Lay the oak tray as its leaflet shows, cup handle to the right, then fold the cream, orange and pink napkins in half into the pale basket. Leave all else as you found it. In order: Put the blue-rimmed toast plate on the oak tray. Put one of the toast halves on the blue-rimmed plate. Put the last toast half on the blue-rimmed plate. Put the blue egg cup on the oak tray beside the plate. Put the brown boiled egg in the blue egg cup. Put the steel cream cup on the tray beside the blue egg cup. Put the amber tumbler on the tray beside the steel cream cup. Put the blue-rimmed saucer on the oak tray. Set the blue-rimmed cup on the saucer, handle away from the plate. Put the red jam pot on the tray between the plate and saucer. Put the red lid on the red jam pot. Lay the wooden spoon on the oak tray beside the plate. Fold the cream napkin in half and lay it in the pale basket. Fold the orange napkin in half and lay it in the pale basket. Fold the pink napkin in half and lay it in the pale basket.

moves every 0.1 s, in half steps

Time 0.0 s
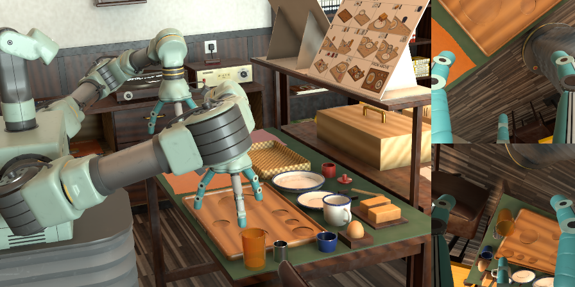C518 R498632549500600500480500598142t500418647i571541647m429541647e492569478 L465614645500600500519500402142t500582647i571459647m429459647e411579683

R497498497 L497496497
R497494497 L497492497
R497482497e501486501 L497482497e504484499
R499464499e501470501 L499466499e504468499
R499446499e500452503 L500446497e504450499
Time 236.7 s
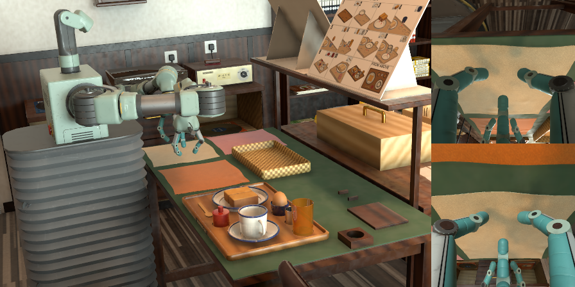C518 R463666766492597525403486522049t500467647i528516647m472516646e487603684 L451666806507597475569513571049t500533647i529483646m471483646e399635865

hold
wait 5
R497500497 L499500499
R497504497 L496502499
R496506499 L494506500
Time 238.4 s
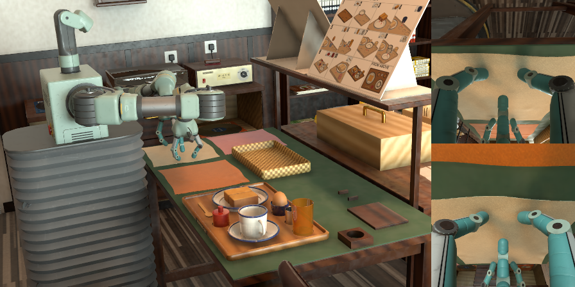C518 R461671766492597525403486521049t500467647i528516647m472516646e487606685 L449671807507597475568514572049t500533647i529483646m471483646e396638865

R499506499 L499504499
L499502499
Lt500501500
Rt500499500
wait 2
R497500497t500505500i496498500m504498500 Lt500496500i496502500m504502500
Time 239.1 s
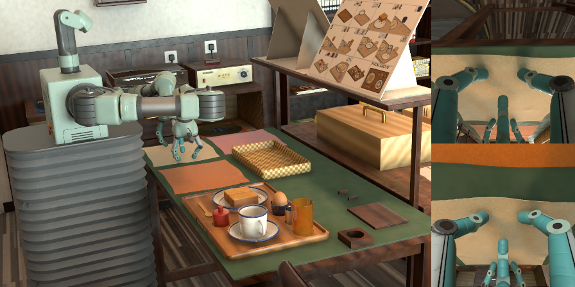C518 R461672766492597525403487521049t500468646i528516647m472516646e487607685 L449671807507597475568513572049t500532646i528484646m472483646e395638865

R499502496 L497502500
Ri496498500 L499502501m504502500
R497502494t500505500i496498500m504498500 L496502501t500496500i496502500m504503500
R496502493t500505500i496498500m504498500 L496502501t500496500i496502500m504502500
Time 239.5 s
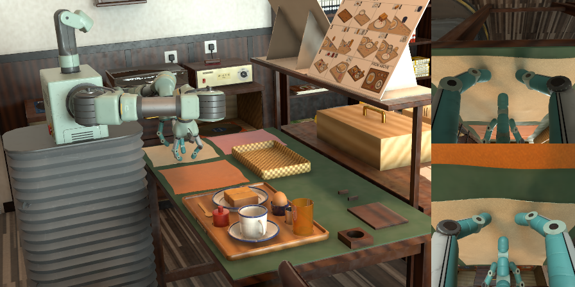C518 R462672766492597525403487521039t500472647i524514647m476514646e487607685 L449672807508597475568513572040t500529646i524486646m476486646e395638866

R496502493t500505500i496498500m504498500 L494502503t500496500i496502500m504502500
R499502493t500505500i496497500m504497500 Lt500496500i496503500m504502500
R499502493t500505500i496497500m504497500 L494502503t500496500i496503500m504503500
Rt500505500i496497500m504497500 L494502503t500496500i496503500m504503500
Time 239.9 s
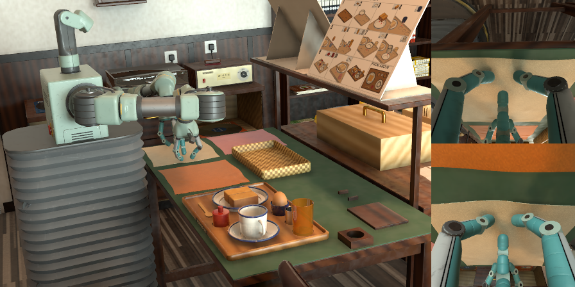C518 R462672765492597525403487521028t500478647i519511647m481511647e487607684 L449672808508597475569513572030t500525646i519489646m481489647e395638866

R496502493t500505500i496498500m504498500 Lt500496500i496502500m504503500
R496502493t500505500i495498500m504498500 L494502503t500496500i496502500m504502500
Rt500506500i495498500m504498500 Lt500496500i496502500m504502500
R497502494t500506500i495497500m504498500 L494504503t500496500i496502500m504502500
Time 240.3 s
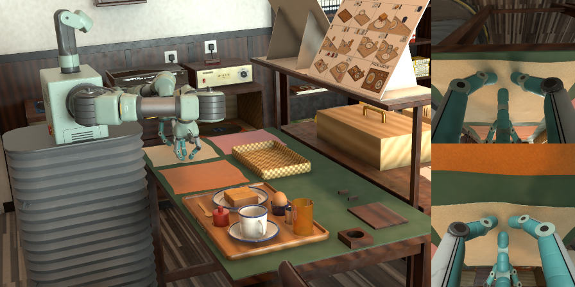C518 R462672765492597525403487521019t500482647i515509647m485509647e487607683 L449672809508597475569513572022t500521646i516491647m484491647e394638866

R497502494t500506500i496497500m504498500 Lt500496500i496502500m504502500
R497504494t500506500i495497500m504498500 L493504501t500496500i496503500m504502500
R496504493t500506500i495497500m504497500 L493504501t500496500i496503500m504503500
R497502492t500506500i495497500m504497500 L493504501t500496500i496503500m504503500
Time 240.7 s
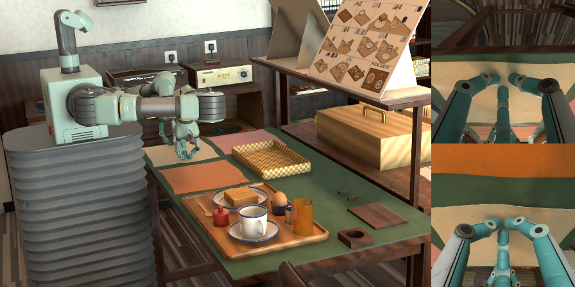C518 R462672764492597525403487521006t500490647i509505647m489506647e487607683 L449672809508597475568513572011t500517646i511494647m489494647e393638867

Rt500506500i495497500m505497500 L493504501t500496500i495502500m505503500
R497502494t500506500i495497500m505498500 Lt500496500i495502500m505502500
Rt500506499i494497499m505497499 Lt500496501i495502500m505502500
Rt500507499i494496499m506497499 Lt500496501i496503500m504502500
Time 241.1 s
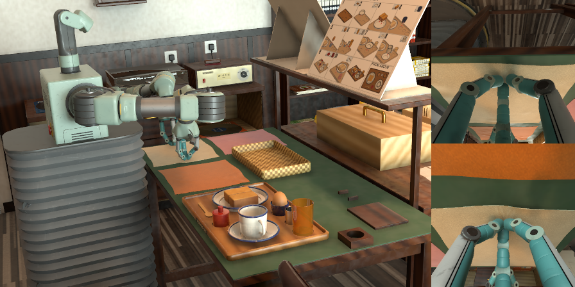C518 R462672763492597525403487521000t500493648i506504648m492505648e487607682 L448672810508597475568513572003t500513647i507496647m493496648e393638867

Ri493496498m506496499 Lt500495500i495503499m506503499
Rm507496499 L494504497t500494500i494504499m507503499
Rt500508496i492495495m507496496 Lt500493499
Rt500515492i484490490m515491490 Lt500494499i494502499
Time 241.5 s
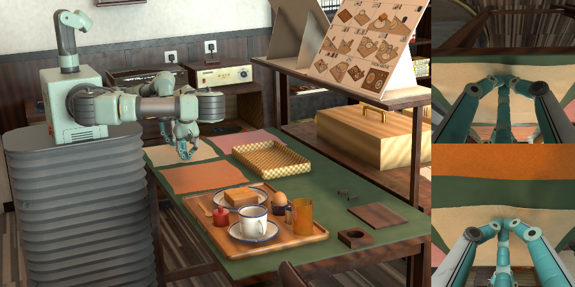C518 R462672763492597525403487521000t500494649i506504649m493504649e487607682 L448672810508597475568513572000t500510648i505498649m493498650e393638867

Rt500521488i477486483m522487483 Lt500492498
R496502499t500522487i474484481m524485482 L497502497t500492498
R497498500m524486482e500494506 L497498497t500491498
R497492500 L496492496t500493496i491504495m511505494
R497484500 L496486496t500487492i483509489m518510488
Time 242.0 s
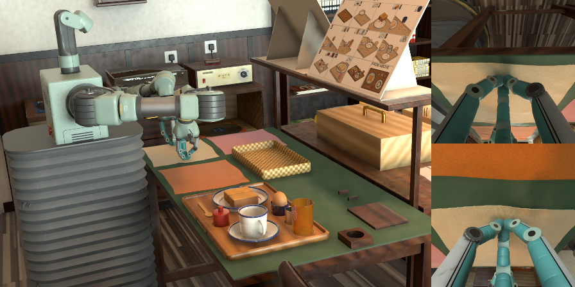C518 R462672763492597525403486521000t500495649i505504649m494504648e487606682 L448671810507597475568513572000t500508649i505497649m494497650e393638867

R499476499 L497478497t500481488i476514482m525514481
R499472499 L499472499t500479488i474515480m527515480
R497474497 L499474499
R499478499t500501498i499498498m502498499 L499478499
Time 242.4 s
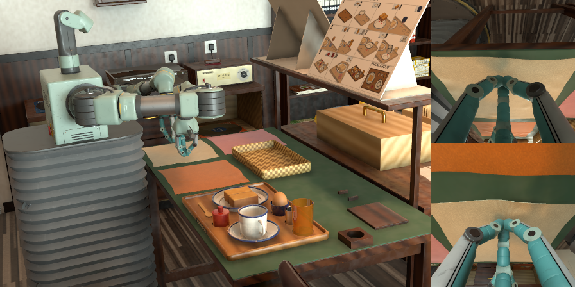C518 R462668763492597525403486521000t500495649i505504649m494504648e487604682 L448668810507597475568513572000t500506648i505497649m494497649e394636867

R499482499 L499484499t500498499i499501498m502501498
Rm503498498
Ri496497497
Rt500506497i493496496m507496496 Lt500496498i496503497m505503496
Rt500505498i494496497m506497497 Li495503497
Lt500495498i495504497
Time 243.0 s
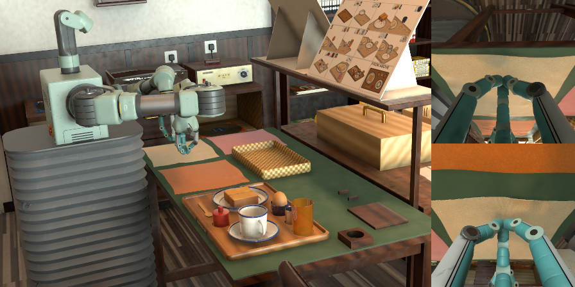C518 R462666763492597525403486521000t500493648i506504648m493504648e487602682 L448666810507597475568514572000t500507648i506495649m493496649e394635868

Li494504497m506504497
Ri495497497m505497497 Lt500495498
Rt500504498 L500496497
Lt500496498i495504497m506503497
Lm505503497
Rt500505498i495496497 L500498497
Rm506496497 Li496504497
hold
Rm505497497 L499498499m505504497
Rt500504497i495497497 Li495504497
Lm506504497
hold
Rt500505497i493496496m507496496
Rt500506497
Lm505504497
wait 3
Li495503497
Rt500505497 Lm505503497
hold
hold
Li495504497
hold
Ri494497496m507497496
hold
hold
Rm506497497
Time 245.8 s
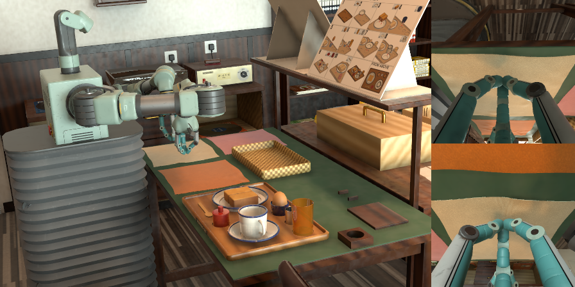C518 R462666763492597525403486521000t500493647i506504647m494504647e487602682 L448666810507597475568514572000t500507647i506495648m493496648e395635867

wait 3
Rt500504498
Rm506497497 Lt500497498
hold
Lm506504497
Lt500496497i494504496m506504496
Lm507504496
Rm506498497 Lt500495497
Rt500499499i499500498m501500498 Lt500500499i499501498m502501497
R497500500t500480502i516509502m485510502 L499498496t500519502i515491501m485491501
Rt500468501i532519501m468519501 Lt500536501i532482500m469482500
R497500503t500466500i535520500m465521500 L500500494t500537500i535480500m466480500
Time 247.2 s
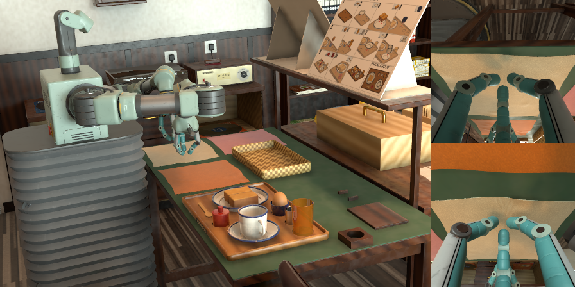C518 R462667764492597525403486521027t500477649i518511649m483511649e487603682 L448666809507597475568514572025t500523648i517490648m483490648e395635867

Rt500473498i525514498m475514498 L500500494t500526498
R497500503 L500500494i513493498m487493498
R497500503t500493499 L500500494
R497500503t500499500 L500500494t500501500i501500499
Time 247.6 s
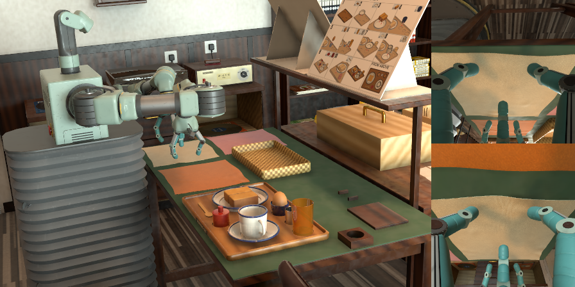C518 R462667764492597525403486521081t500451647i542524647m459525647e487603683 L448667809507597475568514572080t500548646i542476647m459476647e395635867

R497500503 L500500494
R497500503t500501500i499499500m500499500 L500500494
R497500503 L500500492
R497500503
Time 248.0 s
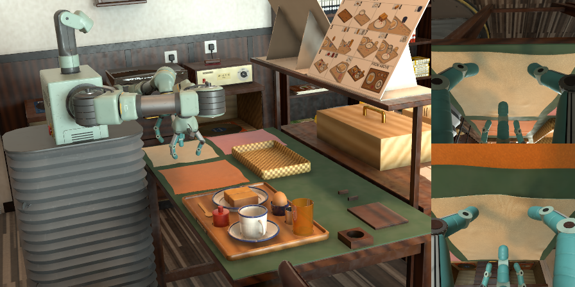C518 R462667765492597525403486521081t500452647i542524647m458525647e487603684 L449667808507597475568514572080t500548647i542476646m458476647e396636867

R497500503 L500498492
R496500504 L500498494
R496500504 L500500494
R497500503 L500500494e504510493
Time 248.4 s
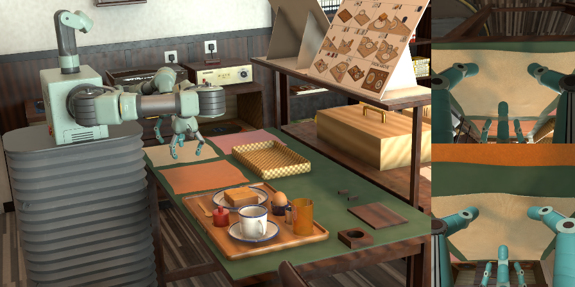C518 R461668766492597525403486521080t500452647i542524647m458524647e487603685 L449668807507597475568514572080t500548647i542476646m458476647e397636866

R497500503 L500500494
R497500503 L500500494
R497500503 L500500494
R497500503 L499500493
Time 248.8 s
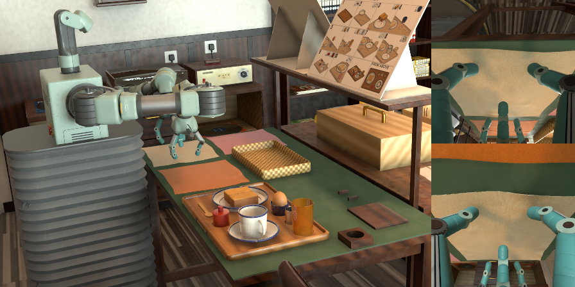C518 R461668767492597525403486521080t500452647i542524647m458524647e487604686 L449668807507597475568513572080t500548647i542476646m458476647e397637865

L499500493
R497500503
L500500494
R497500503
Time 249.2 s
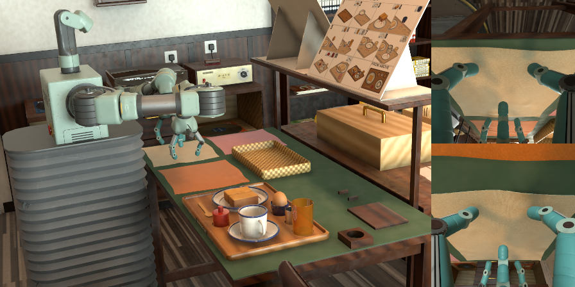C518 R461668767492597525403486521080t500452647i542524647m458524647e487604686 L449668806507597475568514572080t500548647i542476646m458476647e397637865

L500500494
R499500501
hold
R497500500 L499498496
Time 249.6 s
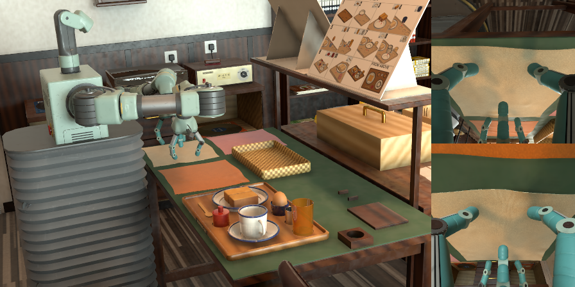C518 R461669768492597525403486521080t500452647i542524647m458524647e487604687 L449669805507597475568514572080t500548647i542476646m458476647e398638865

R497500500 L499500496
R497502500 L500502497
R497504500 L500504497
R499506499 L499506499
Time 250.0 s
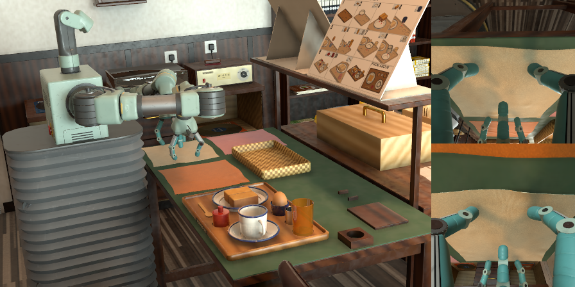C518 R461669768492597525403486521080t500452647i542524647m458524647e487605687 L450669805507597475568514572080t500548647i542476646m458476647e398638864

R499506499 L499506499
R499506499 L499506499
R499504499
R499504499 L499502499
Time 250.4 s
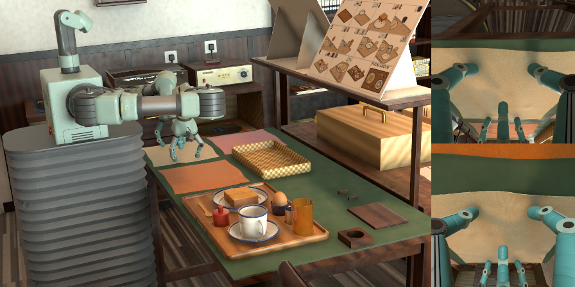C518 R461671768492597525403486521080t500452647i542524647m458524647e487605687 L449671805507597475568514572080t500548647i542476646m458476647e397639864

hold
L499500499
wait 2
R499502499t500505500i496498500m504498500 Lt500495500i496503500m504502500
R500504497
Rm504498500 L499500499m504502500
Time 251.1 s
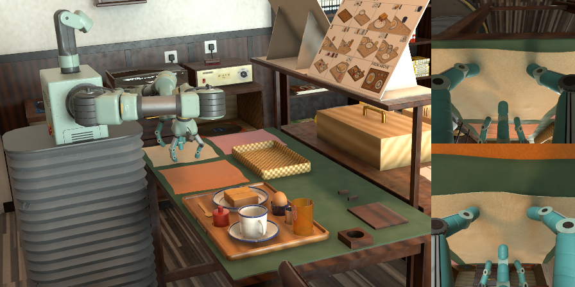C518 R461671768492597525403487521077t500454647i540524647m460523647e487606687 L450671805507597475568513572075t500546647i540478646m460477647e397639864

Rt500505500i496497500m504497500 L499500501t500495500i496502500m504503500
R499504496t500505500m504498500 Lt500497500
Lt500494499i494503499m506504499
Rt500501500i499498500 L497500500t500494499i494503499m506503499
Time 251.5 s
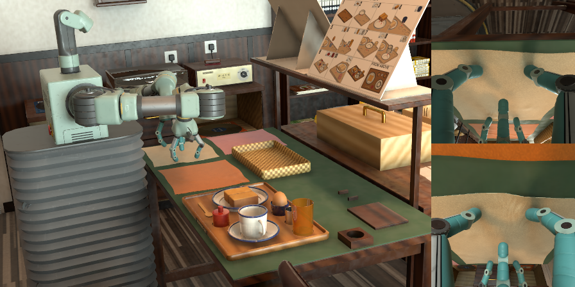C518 R461671768492597525403487521071t500456647i538523647m464521647e487606687 L450671805508597475568513572067t500542647i536480646m464480647e397639864

Rt500505499i494495499m506496499 Li494503499m506503499
R497504494t500506499 L497498500t500501501i502499501m499499501
Rm505497499 Li503498501m497498501
Rt500506499i496497499m504498499 Lt500503501
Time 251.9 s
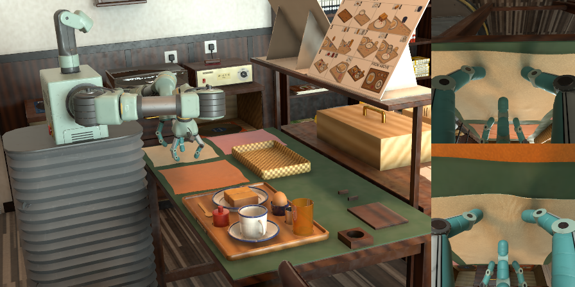C518 R461671767493597525403487521060t500459646i533519646m469518646e487606687 L449671806507597475568513572060t500538646i533481646m467481647e397639864

Rt500505500 L499498501t500504501
Rt500503500i499499500m501499500
hold
Lt500504500
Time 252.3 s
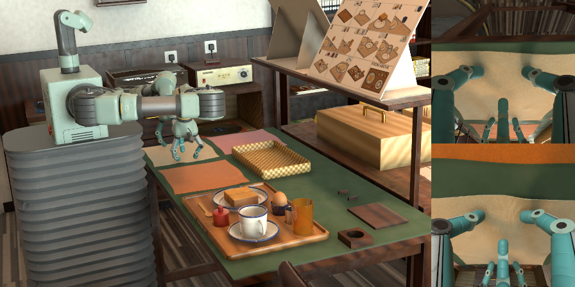C518 R461671767493597525403487521056t500462646i531518645m471516646e487606686 L449671806507597475568513572063t500539647i535480647m465480647e396639865

R499498499500500500500 L499498499
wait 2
Rt500502500 Lt500503501
hold
R499494499t500497502i503502502m497502502 L499494499t500512500i508496500m492495500
R499488499t500480505i518510505m481511505 L499490499t500523499i515491500m485491500
R499480499t500462503i533520503m465521503 L499482499t500533497i522488500m479488500
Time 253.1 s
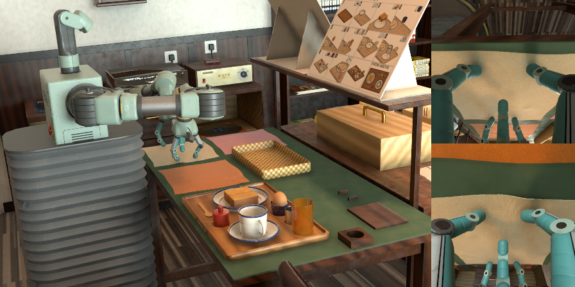C518 R461671767492597525403487521063t500460648i535520648m467519648e487606686 L449671806507597475568513572080t500551647i540477647m460477647e397639865

R499474496t500461500i533519500m462522499 L497474500t500528498i524486500m476486500
R499476493499496499500t500469495i534519494 L499472501501496501500t500520500i524486499m476486499
R500478494497488497500t500486496i518510494 L497476503503488503500t500507502
R500484494496480496500i506504498 L496484501504480504500t500503502i509495499
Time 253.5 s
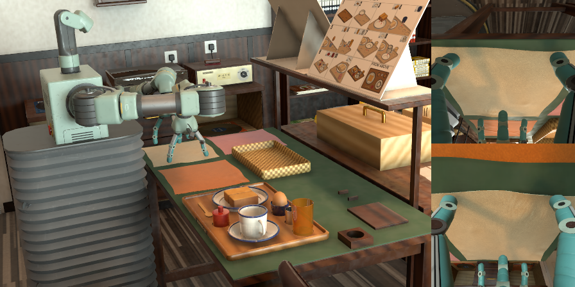C518 R462667767493597524403488519142t500418647i572542646m432538649e487603686 L449667806507597476567513573140t500581646i569460647m435462648e398636865

R499490496496474496500i499499500m496503498 L497490500506474503500t500502500m492496498
R499492499494470494500t500501500m495504497 L499492499507472504500t500502500m493497498
R497494497493470496500t500501500 L499494499507470504500
R500494497493470496500m499501499 L497494500509470506500m500501500
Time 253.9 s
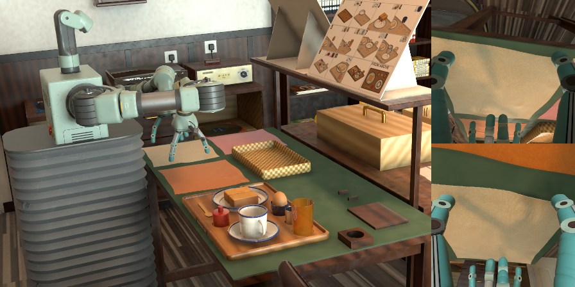C518 R462666766492598520401491505142t500418646i571541646m428541646e487600688 L449666807508598480555512583142t500583646i571459646m428458646e399636865

R500494494493470496500m501500500 L497496503507470504500e510488499
R500494494494470494500 L497496503509470506500
R500496494494470494500 L499494501506470506500e511478503
R499496496493470493500 L497494500506470506500
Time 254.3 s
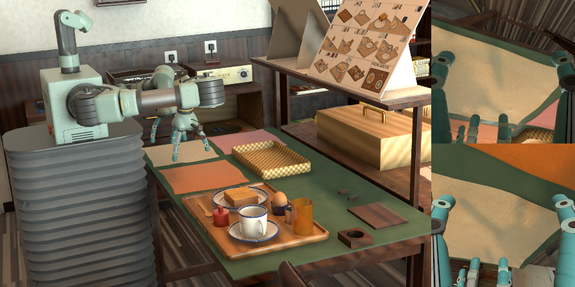C518 R462666766491598515401493488142t500418646i571541646m429541646e487597690 L449666808508599485540510591142t500582647i571459646m429459647e401633865

R499496496493470493500 L497496500506470506500e511476503
R499494496493470493500 L497496503507470504500
R499494493494470494500 L497496503509470506500e514474500
R499496493493470496500 L497494503509470506500
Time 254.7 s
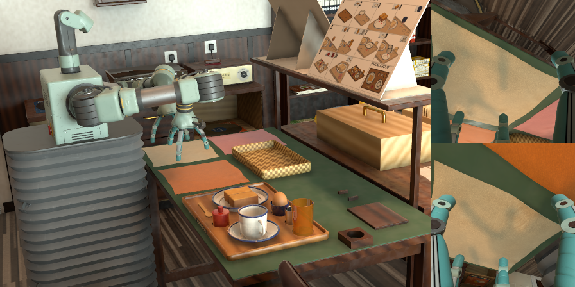C518 R462665765493599510404496472142t500418646i571541646m429541646e487594693 L448666808507599490524508597142t500582647i571459646m429459647e402630865

R499496493493470496500 L497496500507472507500e514476500
R500496494493470496500 L499496501506472506500e511472503
R500496494494470494500 L497496503506470506500
R499498496494470494500 L497496503507470504500
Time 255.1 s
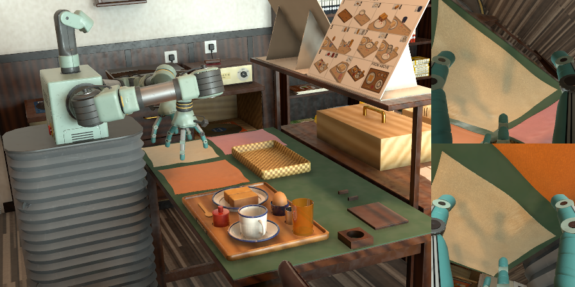C518 R462665764494600506409497458142t500418646i571541646m429541646e486591696 L448665809505600494510505599142t500582647i571459646m429459647e404626865

R497498494494470494500 L496496501507470504500e513482496
R499496496494470494500 L497498500507470504500
R499496496493470493500 L499498501509470506500
R499498496491470494500 L499498501509470506500e516482496
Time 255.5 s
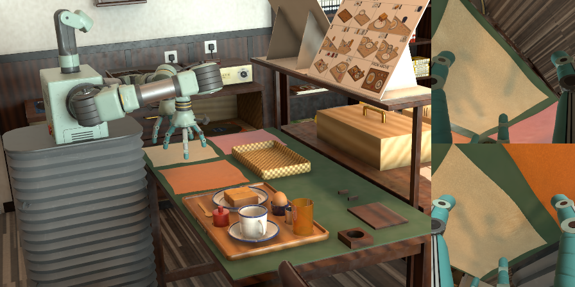C518 R462665763497600501419498442142t500418646i571541646m429541646e485588698 L448665810503600499491501600142t500582647i571459646m429459647e406623865

R499500496491470494500 L499498501507470507500
R499500493493474496500 L499500501506472506500e513482496
R499504493496476496500 L497504503504476504500
R499510493497484497500 L497512503504484501500
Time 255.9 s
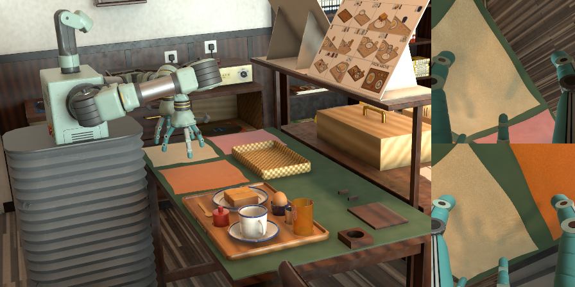C518 R462666763500600496428497430142t500418646i571541646m429541646e484586701 L448666810499600503475497597142t500582647i571459646m429459647e408621864

R499518496499490499500 L497518500
R499522496 L497520500
R499520496 L499518499
R500516497 L499516499
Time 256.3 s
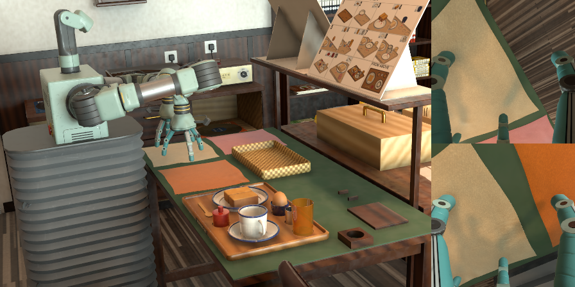C518 R462669762500600496432497427142t500418646i571541646m429541646e485587702 L448669811499600504471496596142t500582647i571459646m429459647e408622864

R499510499 L499510499
R499508499 L499508499
R499506499 L499506499
R499508499 L499508499
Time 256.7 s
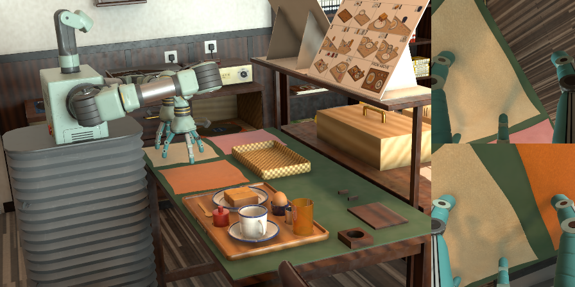C518 R462671762501600496432497427142t500418646i571541646m429541646e485589702 L448671811499600504472496596142t500582647i571459646m429459647e407624864

R499506499 L499506499
R499506499 L499506499
hold
R499502499
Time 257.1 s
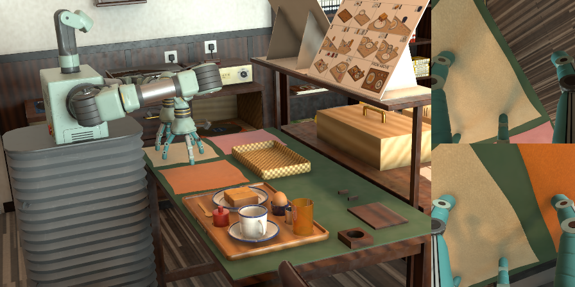C518 R462672762500600496432497427142t500418646i571541646m429541646e485590703 L448672811499600504472496596142t500582647i571459646m429459647e407624864

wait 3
L500500497
R499500496
L499502499
R500502497
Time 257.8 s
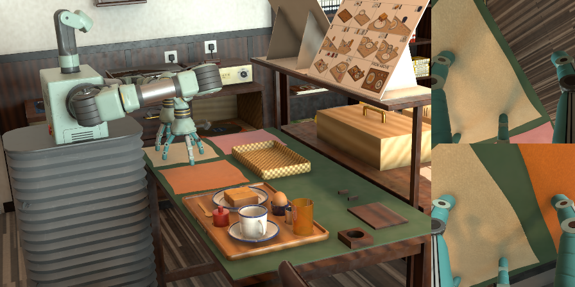C518 R462672762501600496432497427142t500418646i571541646m429541646e485590703 L448672811499600504472496596142t500582647i571459646m429460647e407625864

Lm500499500
R499500499 Li499500501
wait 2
R499500499t500509500i492496500m508495500 L499502496t500491500i492504500m507504500
Rt500513500i489494500m511493500 Lt500488500i489506500m511506500
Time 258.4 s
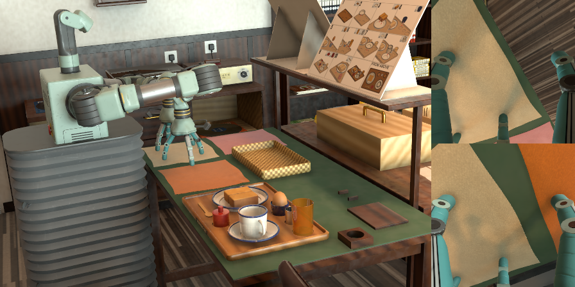C518 R462673762501600496432498427142t500419646i570540647m430541646e485590703 L448672811499600504471496596142t500581647i571459647m429459647e407625864

R499500501i490494500m511493500 L500502494t500489500
Rt500510500i490495499m511493500 L500500494t500491499i488507500m511506500
R496500501t500509501i496498500m505497501 Lt500494500i489506501m510506501
R496500501t500508501i496498500m506496501 L499500496t500495500i493504501m506503501
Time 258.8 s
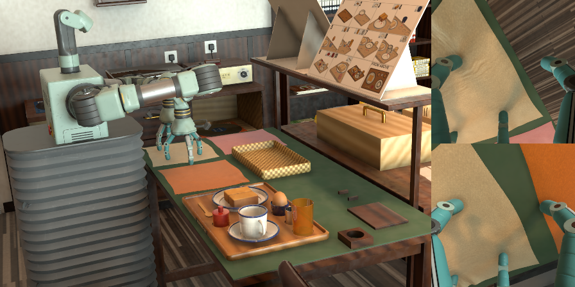C518 R462673763501600496432498427119t500431646i557533646m441534646e485590703 L448673810499600504471496596122t500567647i561465646m439465646e407625864

Rt500500501i495497501m507496501 L499500496t500496500i493504501m507503501
R499500501t500507502i485491501m516490501 L499500496t500503501i492505502m508504502
R499500501t500515502i476486499m525485500 Lt500504500i495503501m505502501
Rt500519501i476486498m527484498 Lt500500499i495502501m505502501
